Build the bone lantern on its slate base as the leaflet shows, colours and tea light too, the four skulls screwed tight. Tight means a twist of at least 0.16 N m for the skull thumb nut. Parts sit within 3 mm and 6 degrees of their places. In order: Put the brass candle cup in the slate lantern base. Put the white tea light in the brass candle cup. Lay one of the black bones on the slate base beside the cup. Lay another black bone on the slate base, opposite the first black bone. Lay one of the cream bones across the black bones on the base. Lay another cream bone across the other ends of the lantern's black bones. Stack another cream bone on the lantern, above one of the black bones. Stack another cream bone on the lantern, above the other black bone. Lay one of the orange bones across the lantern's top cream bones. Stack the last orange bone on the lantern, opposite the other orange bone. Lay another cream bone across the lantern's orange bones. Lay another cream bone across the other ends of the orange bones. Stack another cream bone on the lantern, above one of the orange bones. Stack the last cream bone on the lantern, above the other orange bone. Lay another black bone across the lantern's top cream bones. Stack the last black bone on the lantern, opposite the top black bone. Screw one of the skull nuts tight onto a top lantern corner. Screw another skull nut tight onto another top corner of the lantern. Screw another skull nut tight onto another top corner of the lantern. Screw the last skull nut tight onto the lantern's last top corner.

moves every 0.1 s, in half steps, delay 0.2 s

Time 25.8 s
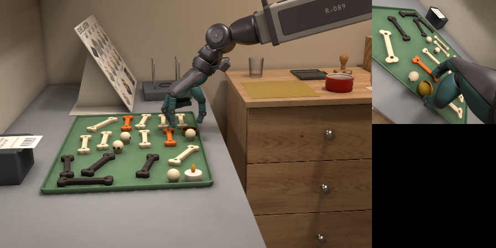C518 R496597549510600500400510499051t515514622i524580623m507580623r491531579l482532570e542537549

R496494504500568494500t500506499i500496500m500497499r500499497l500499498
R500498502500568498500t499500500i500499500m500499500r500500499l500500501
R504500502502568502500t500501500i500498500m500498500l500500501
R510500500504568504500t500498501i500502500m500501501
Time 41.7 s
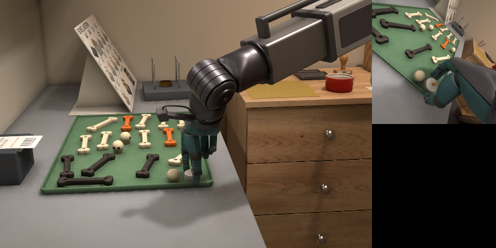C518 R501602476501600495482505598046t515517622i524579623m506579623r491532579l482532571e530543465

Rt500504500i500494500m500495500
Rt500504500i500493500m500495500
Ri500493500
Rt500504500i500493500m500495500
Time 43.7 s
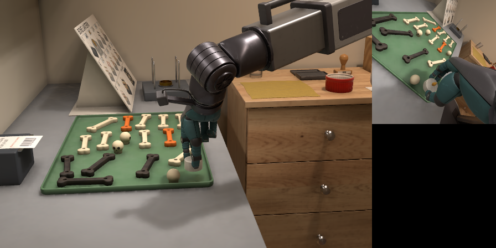C518 R501591478501600494482506598030t515523622i524568623m506569622r492528567l484530558e531534467

R486476602
R484480620
R482482628r500500497l500500499
R482482630
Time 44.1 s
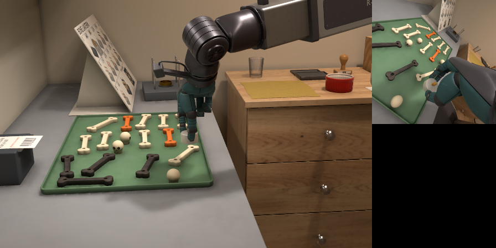C518 R499584498501600494482506598030t515523622i524568623m506569622r492528566l483531557e529528484

R482480630502502502500
R482480632
R482482630
R482482630
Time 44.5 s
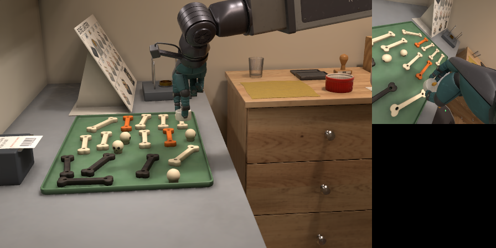C518 R495580525501600494483506598030t515523622i524568623m506569622r492528564l483531556e527524507

R482482632
R482480632
R482480630502502502500
R482482630
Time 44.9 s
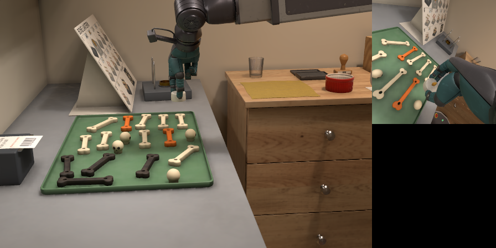C518 R492576552501600494483506598030t515523622i524568623m506569622r492528564l483531556e525521529

R482482632
R482482632
R482482630
R482480632502502500500
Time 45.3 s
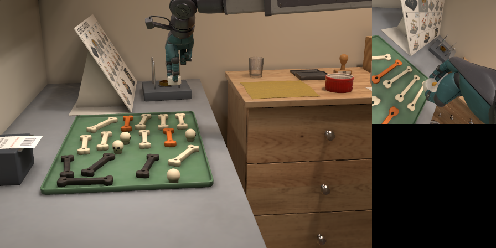C518 R488572583500600494483506598030t515523622i524568623m506569622r492528564l483531556e521518551

R480480630t503512497
R480482630
R482482632
R482482630
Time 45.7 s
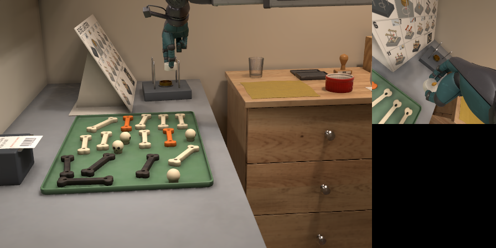C518 R485568607501600494484506599030t516523622i524568623m506569622r492528564l483531556e516515574

R482484630502502502500
R480490632
R482498626
R482504616
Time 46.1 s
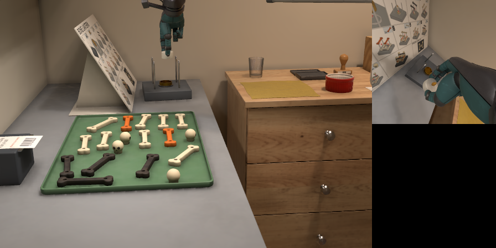C518 R481565634500600494485506599030t516523622i524568623m506569622r492528564l483531556e511512598

R486508596
R489508572
R493506544t500512497m499496499
hold
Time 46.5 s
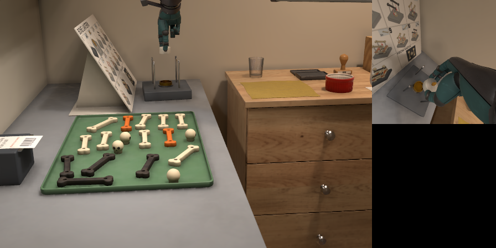C518 R479566655500600494485506599030t516523622i524568623m506569622r492528564l483531556e507513617

R498502504
hold
hold
R500524502500502502500
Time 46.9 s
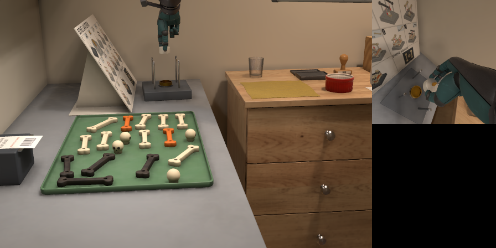C518 R478567657500600494485506599030t515523622i524568623m506569622r492528564l483531556e506514619

R502550502
R502574502
R500582502
R498572500
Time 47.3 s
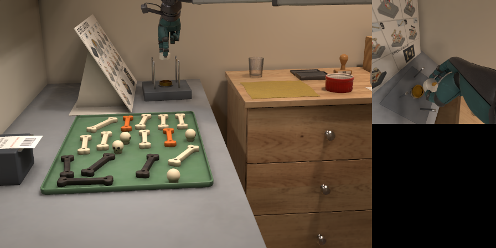C518 R478576657499600494486506599030t515523622i524568623m506569622r492528564l483531556e507521619

R500552500
R500526500
hold
hold
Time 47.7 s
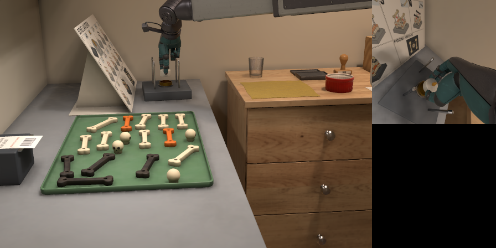C518 R478588657499600494486506599030t515523622i524568623m506569622r492528564l483531556e507532619

hold
hold
R500510500500500490500
R500520500500500482500
R498520500
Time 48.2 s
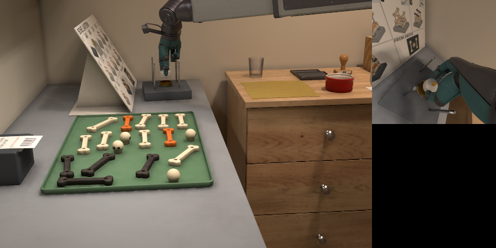C518 R479588657502600494486506599030t515523622i524568623m506569622r492528564l483531556e506532619

R498514500
R498508500
R496504500
R494502500498500498500
